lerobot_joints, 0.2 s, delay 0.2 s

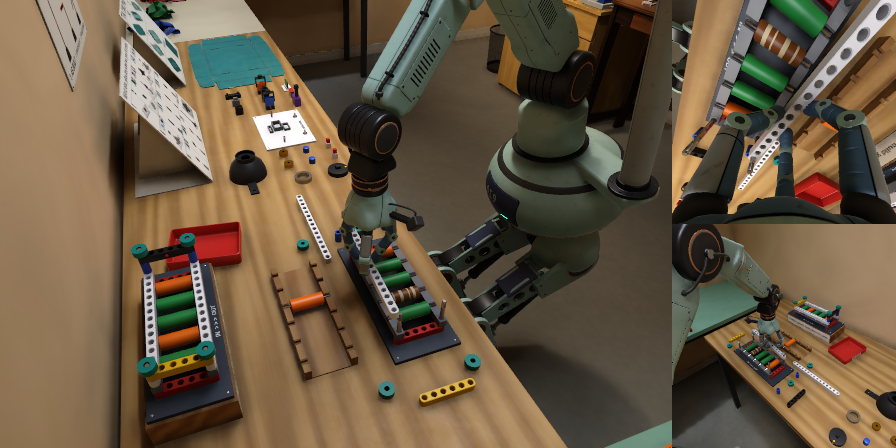R joints -26 27 97 -2 45 20, 446 237 82, 0 6 -100, 99 11 0, 29, tips 0 -7 146, 22 20 147, -24 17 147. Torso joints 151. Base. Camera 647 838 683, -17 -75 -64, -97 25 -3
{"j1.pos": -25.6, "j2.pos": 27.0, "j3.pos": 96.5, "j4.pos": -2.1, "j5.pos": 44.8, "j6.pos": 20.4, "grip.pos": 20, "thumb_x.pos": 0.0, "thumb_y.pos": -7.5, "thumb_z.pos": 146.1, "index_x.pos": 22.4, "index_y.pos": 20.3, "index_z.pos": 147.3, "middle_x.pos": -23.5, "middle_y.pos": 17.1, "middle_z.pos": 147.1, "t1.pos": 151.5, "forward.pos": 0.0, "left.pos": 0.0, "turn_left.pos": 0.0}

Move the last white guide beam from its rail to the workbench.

{"j1.pos": -26.9, "j2.pos": 26.6, "j3.pos": 95.7, "j4.pos": -5.5, "j5.pos": 46.8, "j6.pos": 26.9, "grip.pos": 10, "thumb_x.pos": 0.0, "thumb_y.pos": 4.1, "thumb_z.pos": 140.1, "index_x.pos": 22.5, "index_y.pos": 12.9, "index_z.pos": 146.4, "middle_x.pos": -22.6, "middle_y.pos": 12.7, "middle_z.pos": 146.2, "t1.pos": 151.5, "forward.pos": 0.0, "left.pos": 0.1, "turn_left.pos": 0.0}
